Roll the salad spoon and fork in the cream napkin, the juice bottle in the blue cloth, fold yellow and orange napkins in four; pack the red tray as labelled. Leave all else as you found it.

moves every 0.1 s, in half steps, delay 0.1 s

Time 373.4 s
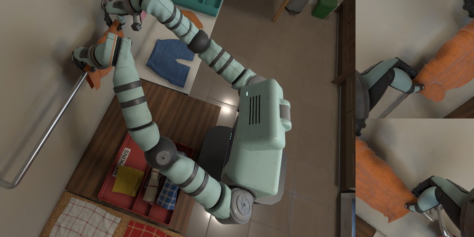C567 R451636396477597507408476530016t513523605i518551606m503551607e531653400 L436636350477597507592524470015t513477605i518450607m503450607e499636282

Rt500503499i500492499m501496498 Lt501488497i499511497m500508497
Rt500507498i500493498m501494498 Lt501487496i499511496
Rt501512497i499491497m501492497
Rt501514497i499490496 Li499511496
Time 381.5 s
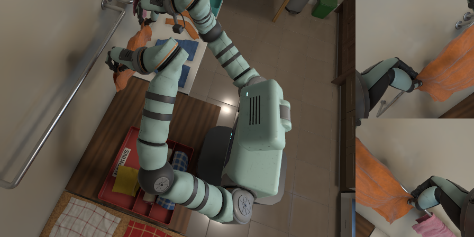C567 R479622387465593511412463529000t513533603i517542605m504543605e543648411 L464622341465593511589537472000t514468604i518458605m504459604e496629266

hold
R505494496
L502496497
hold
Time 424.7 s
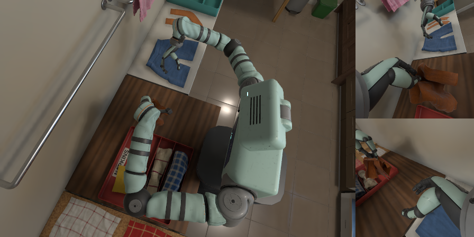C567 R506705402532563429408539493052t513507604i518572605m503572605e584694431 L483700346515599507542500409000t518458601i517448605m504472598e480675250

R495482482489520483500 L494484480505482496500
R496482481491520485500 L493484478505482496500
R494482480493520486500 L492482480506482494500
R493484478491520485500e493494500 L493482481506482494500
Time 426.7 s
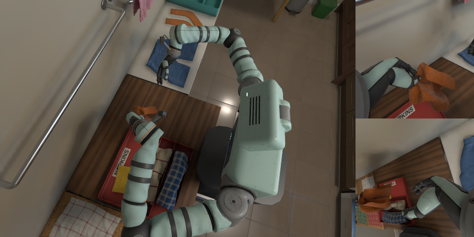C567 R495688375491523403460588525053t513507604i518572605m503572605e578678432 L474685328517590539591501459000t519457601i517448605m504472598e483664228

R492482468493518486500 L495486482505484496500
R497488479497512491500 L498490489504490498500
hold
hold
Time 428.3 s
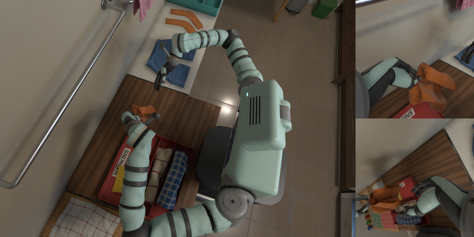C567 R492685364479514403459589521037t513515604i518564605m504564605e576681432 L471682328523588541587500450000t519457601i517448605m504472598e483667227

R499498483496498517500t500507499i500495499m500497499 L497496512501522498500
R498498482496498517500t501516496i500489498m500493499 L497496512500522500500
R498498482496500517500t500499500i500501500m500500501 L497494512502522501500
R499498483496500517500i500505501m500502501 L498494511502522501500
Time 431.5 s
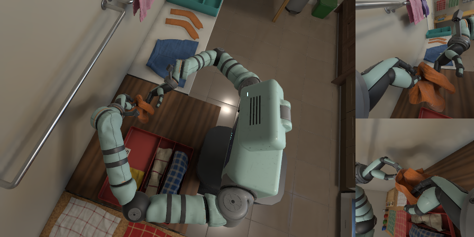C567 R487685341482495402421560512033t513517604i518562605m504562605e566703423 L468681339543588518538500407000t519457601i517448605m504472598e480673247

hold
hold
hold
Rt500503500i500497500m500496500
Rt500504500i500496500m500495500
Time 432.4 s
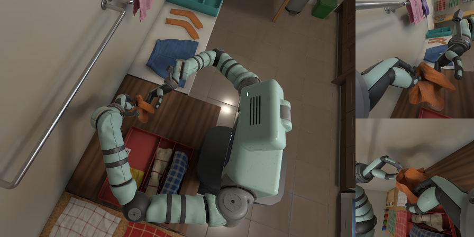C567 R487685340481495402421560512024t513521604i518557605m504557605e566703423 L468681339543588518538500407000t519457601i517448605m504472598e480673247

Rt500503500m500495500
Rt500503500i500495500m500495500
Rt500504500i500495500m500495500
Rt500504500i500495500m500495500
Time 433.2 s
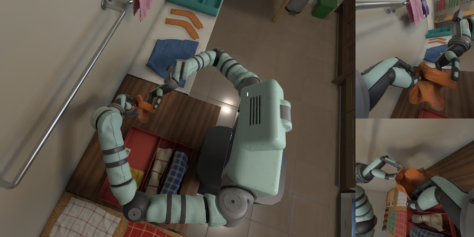C567 R487685340481495402421560512003t513529604i518546606m504544606e566703423 L468681339543588518538500407000t519457601i517448605m504472598e480673247

Rt499504500i500494499m500494500
Rt500504500i500495499
Rt500505500i500496498
Rt500507500i500496499
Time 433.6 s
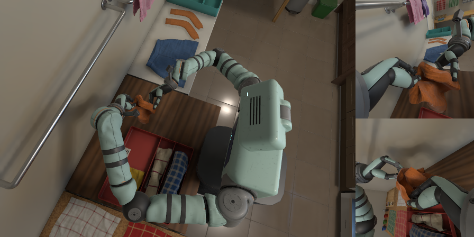C567 R487685340481495402421560512000t513531605i518542605m503539606e566703423 L468681339543588518538500407000t519457601i517448605m504472598e480673247

Rt500506499i499498499
Rt501511496i499493498m500495497
Rt502518492i498488494m501493495
Rt502522490i498485493m501492495
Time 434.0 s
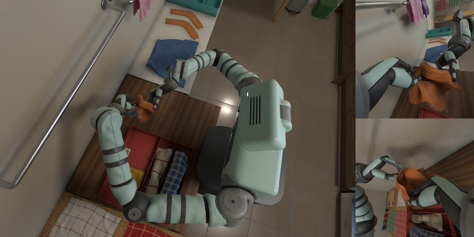C567 R487685340481495402421560512000t513533605i518541605m503539606e566703423 L468681339543588518538500407000t519457601i517448605m504472598e480673247

hold
hold
hold
hold
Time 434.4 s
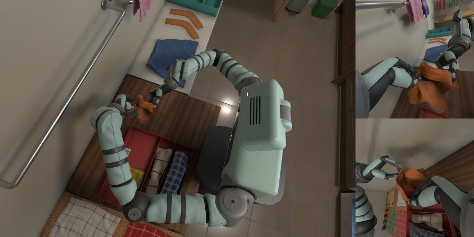C567 R487685340482495402421560512000t513534605i517540605m505538605e566703423 L468681339543588518538500407000t519457601i517448605m504472598e480673247

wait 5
Lt499481488i500522490m500496502
Lt496502499i501506497m499481507
Lt494525504i501490500m499466507
Lt494532504i500485500m499466505
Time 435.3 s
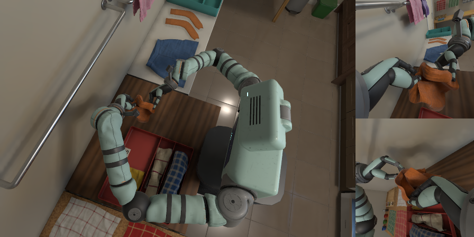C567 R487685340482495402421560512000t513534605i517540605m505538605e566703423 L468681339543588518538500407000t518458601i517447605m504462602e480673247

Lt495532503i500483501m500473501
Lt498517500i500491500m500488499
Lt500506500m500496500
hold
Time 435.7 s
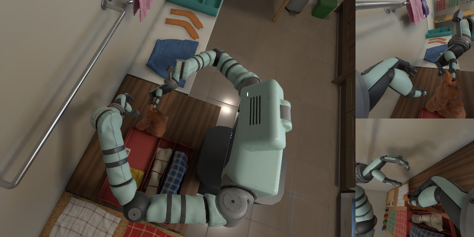C567 R487685340482495402421560512000t513534605i517540605m505538605e566703423 L468681339544588518538500407046t512490604i518432605m503431605e480673247

Lt500499500m500501500
Lt500499500
hold
hold
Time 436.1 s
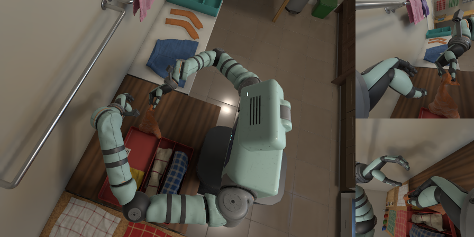C567 R487685340482495402421560512000t513534605i517540605m505538605e566703423 L468681339544588518538500407045t513489605i518432605m503432605e480673247

hold
hold
hold
hold
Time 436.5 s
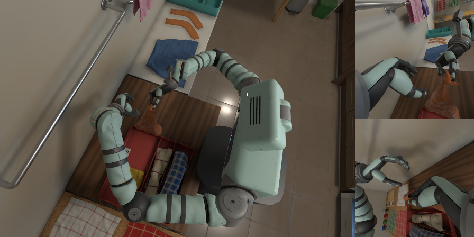C567 R487685340482495402421560512000t513534605i517540605m505538605e566703423 L468681339544588518538500407045t513489605i518432605m503432605e480673247

hold
hold
hold
hold
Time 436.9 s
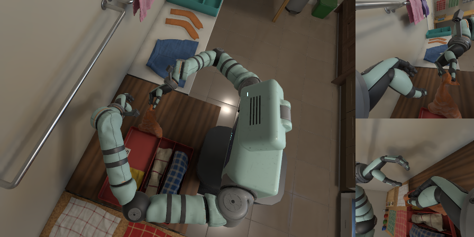C567 R487685340482495402421560512000t513534605i517540605m505538605e566703423 L468681339543588518538500407045t513489605i518432605m503432605e480673247

hold
R506482506 L489474488
R507466514 L476456475
R508464517503498502500 L478460471
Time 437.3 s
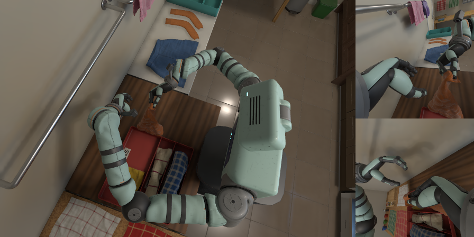C567 R487682341481495402421560512000t513534605i517540605m505538605e566702424 L466677337544588518538500407045t513489605i518432605m503432605e480672247

R508470517508498503500e502482508 L484474470501498498500
R508474517516496505500 L489488469503492495500
R505476518522494507500 L491498466504488493500
R505478518524494507500 L494500465504488493500
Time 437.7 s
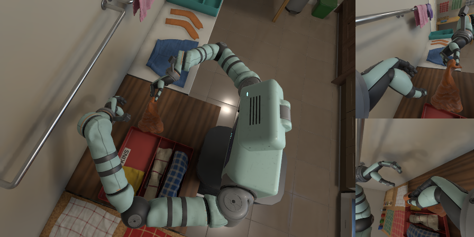C567 R489677346484503401419556515000t513534605i517540605m505538605e567696426 L462673331545587521541501409045t513489605i518432605m503432605e480669243

R507480519527494506500 L495500463506486492500
R506480520527494506500 L497502465506486492500
R503480521526494508500 L497504465506488492500
R503482521526494508500 L497504465504488493500
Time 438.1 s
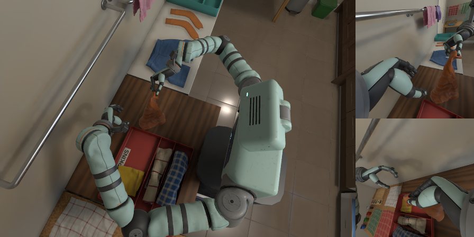C567 R489673351488522403415549522000t513534605i517540605m505538605e567687429 L461674324547583529551502414045t513489605i518432605m503432605e481672234

R503484521526494508500 L499504466504488493500
R504484519526494508500 L501506469506488492500
R506484520526494508500 L501506469506486492500
R506484520524494507500 L501506469506486492500
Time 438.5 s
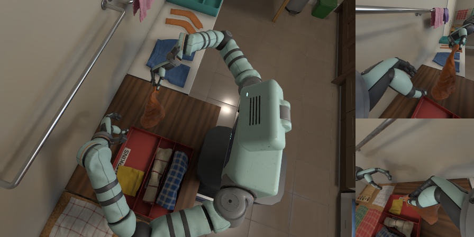C567 R490671356490541409412539527000t513534605i517540605m505538605e567680429 L460676317549579537559502419045t513489605i518432605m503432605e483675225

R504484519526494505500 L503506473504488493500
R502484518527496506500 L504508479504488493500
R502486518526494508500 L505508482506488492500
R505486518526494508500 L505508484506488492500
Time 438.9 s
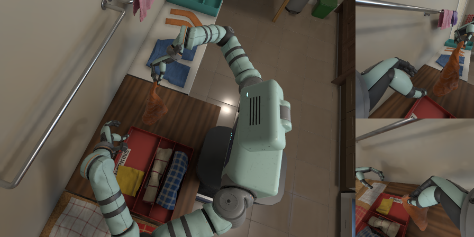C567 R490669361492558419409529530000t513534605i517540605m505538605e567674430 L460678312549574545567501426045t513489605i518432605m503432605e486677217

R505486518527494506500 L508508488506486492500
R505484518526496505500 L508508491507486490500
R506484516527498503500 L508510496508486488500
R505484515528498502500 L509510497508486488500
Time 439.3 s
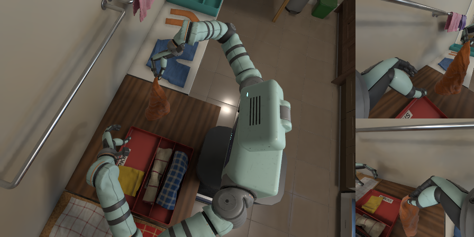C567 R491666365492572431407519531000t513534605i517540605m505538605e567668429 L461680310549568554575499434045t513489605i518432605m503432605e489680211

R505484515528498502500 L509512497508484488500
R506486513528498502500 L508514498509484487500e512522486
R506486513528500502500e484484492 L510516499509486487500
R504486512528500502500e482484491 L512518500509486487500
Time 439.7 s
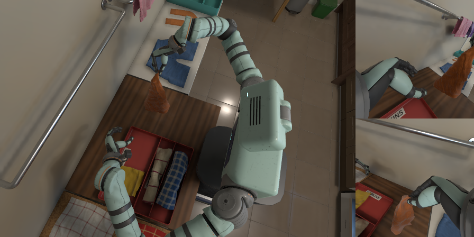C567 R491664369492584446406512532000t513534605i517540605m505538605e566662428 L463683310548561563581496442045t513489605i518432605m503432605e492683207

R504486512528498502500 L512518503510484488500
R506486513528498502500 L513518506510484488500
R506486513526498500500 L513520506509484487500
R506488513527498499500 L514520507509484487500
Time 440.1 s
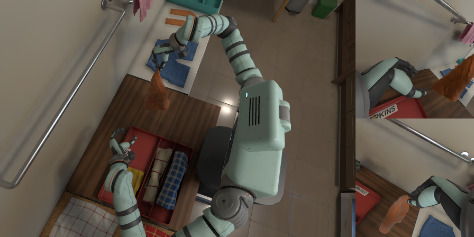C567 R492662373492594467406503533000t513534605i517540605m505537605e564658427 L465688311545550574588491453045t513489605i518432605m503432605e495687203

R504488512529500500500 L515522510509486487500
R505488511528500502500 L516524513509486487500
R505490511528498502500 L516524515508484488500
R505490511528498502500 L517524518508484488500
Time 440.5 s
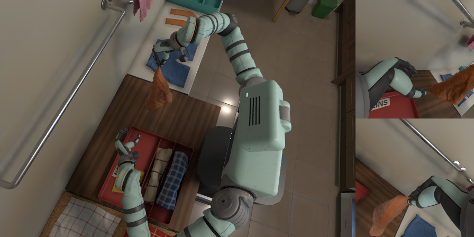C567 R493660377492599488406496533000t513534605i517540605m505537605e562653425 L468693314541540582591484462045t513489605i518432605m503432605e497690202

R506490509525498502500 L517522518508486488500
R504492505516498501500 L512512510506492492500
hold
hold
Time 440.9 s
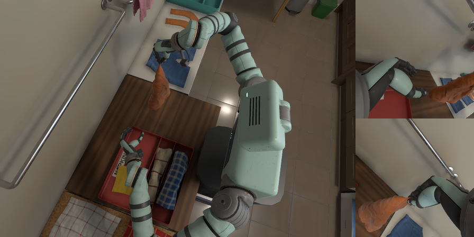C567 R493659379491600503405491530000t513534605i517540605m505537605e561650423 L470697317536533587593479469045t513489605i518432605m503432605e497695203

hold
hold
hold
R504498501 L503496502
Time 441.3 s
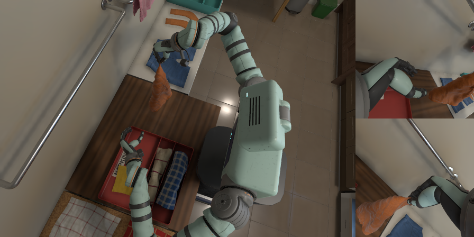C567 R493659379491600503405491530000t513534605i517540605m505537605e561650423 L470697317536533587593479469045t513489605i518432605m503432605e497695203

hold
hold
hold
hold
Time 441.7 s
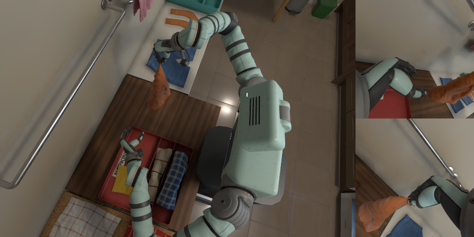C567 R493659379491600503405491530000t513534605i517540605m505537605e562650424 L470697318536533587593479469045t513489605i518432605m503432605e497695203

hold
hold
hold
hold
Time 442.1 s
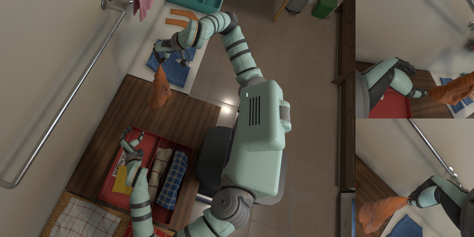C567 R493659379491600503405491530000t513534605i517540605m505537605e562650424 L470697317536533587593479469045t513489605i518432605m503432605e497695203

hold
hold
hold
hold
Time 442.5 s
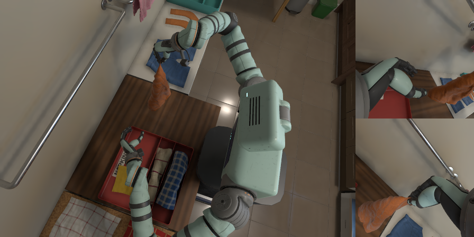C567 R493659379491600503405491530000t513534605i517540605m505537605e562650424 L470697317536533587593479469045t513489605i518432605m503432605e497695203

hold
hold
hold
hold
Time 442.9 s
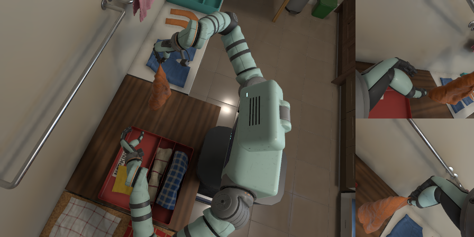C567 R493659379491600503405491530000t513534605i517540605m505537605e562650424 L470697317536533587593479469045t513489605i518432605m503432605e497695203

hold
hold
hold
R503498499500488500500
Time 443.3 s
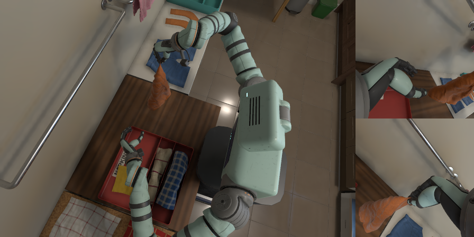C567 R493659379491600503405491530000t513534605i517540605m505537605e562650424 L470697317536533587593479469045t513489605i518432605m503432605e497695203

R502498497500476500500
R502498497500472500500
R501496498500472500500
R502496497500470500500e492532504
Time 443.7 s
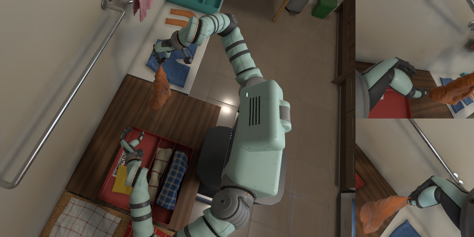C567 R493659379491600502401491513000t513534605i517540605m505537605e562653425 L470697318536533587593479469045t513489605i518432605m503432605e497695203

R501498496500470500500
R499498497500472500500
R502496497500472500500
R503496495500472500500
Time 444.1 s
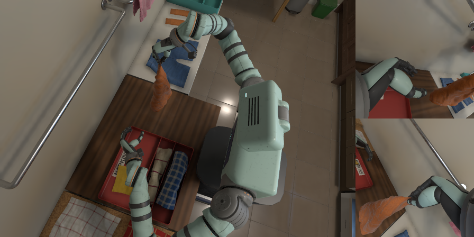C567 R493659378491600500401491491000t513534605i517540605m505537605e561659426 L470697318536533587593479469045t513489605i518432605m503432605e497695203

R501498496500472500500
R501498496500470500500
R501498498498470499500
R502496497498472499500
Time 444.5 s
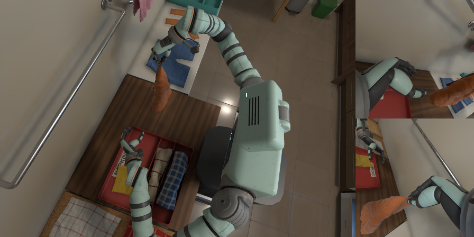C567 R492659377491600497405491469000t513534605i517540605m505537605e560663426 L470697317536533587593479469045t513489605i518432605m503432605e497695203

R501496496500472500500e481522492
R501496496502472501500
R502498497500472500500 L503498499
R501500496500472500500
